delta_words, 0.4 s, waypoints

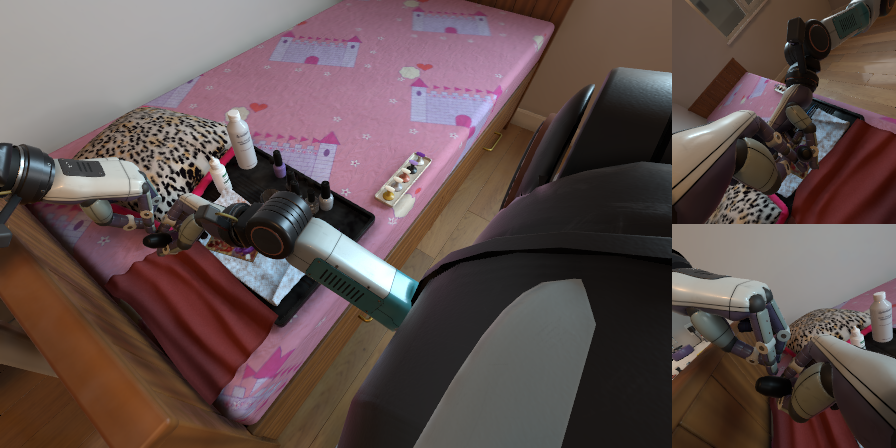R -282 425 277, -81 46 -37, -42 -1 91, 0, tips 6 35 122, 18 48 119, 7 32 69, -8 29 64, -17 31 57. L -287 387 282, -1 100 4, -79 1 -61, 0, tips 14 -48 116, 25 -51 120, 3 -51 121, -8 -29 64, -17 -31 56. Camera 615, 0 81 59, 100 0 0

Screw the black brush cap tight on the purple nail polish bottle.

R up 1 tipaway 0t515543476i506471482m500500500r500500498l500500501 L right 1 down 1 tipaway 0 open 1t499497498i500502500m500503499r500499504l501500507
